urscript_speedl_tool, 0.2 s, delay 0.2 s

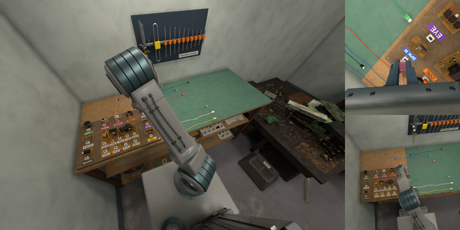R -205 606 556, 6 96 28, -33 29 -90, 13. Base. Camera 745, 0 78 62, 100 0 0

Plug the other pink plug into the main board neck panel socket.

speedl(in_tool([0.002, 0.001, -0.001, 0.00, 0.00, 0.00]), a=5)
rq_move(255)
set_base([0.012, 0.000, 0.00])
